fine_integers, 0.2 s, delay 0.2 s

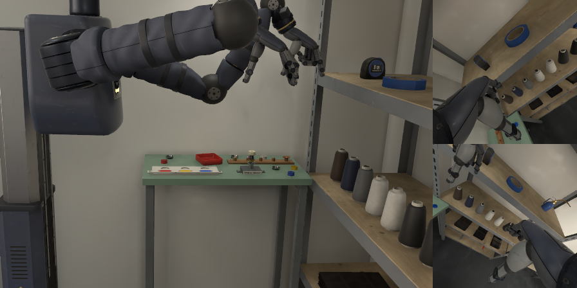R 509 14 379, 0 0 -100, 100 0 0, 96, tips 15 -12 123, 21 106 124, 4 106 125, -13 107 122, -28 104 102. L 647 226 379, 0 0 -100, -100 0 0, 72, tips 15 12 123, 15 -105 124, 6 -44 76, -10 -40 67, -21 -38 63. Base. Camera 300 -1188 511, 6 97 -25, 100 -6 4
50871,1361,37880,22220,22205,-9,9600,1494,-1204,12306,2111,10564,12424,395,10632,12533,-1254,10667,12163,-2815,10435,10223,64734,22585,37939,22222,-22201,2,7185,1517,1226,12300,1500,-10539,12367,599,-4378,7600,-989,-3974,6687,-2124,-3829,6291,0,0,0

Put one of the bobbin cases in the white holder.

50864,1353,37897,22219,22208,-2,9600,1492,-1201,12307,2113,10562,12425,393,10631,12533,-1256,10666,12164,-2816,10434,10224,64511,25046,34868,22070,-22358,-15,4527,1529,-554,12112,1500,-8460,11680,614,-4380,7451,-1002,-3969,6702,-2158,-3950,5973,14,0,5
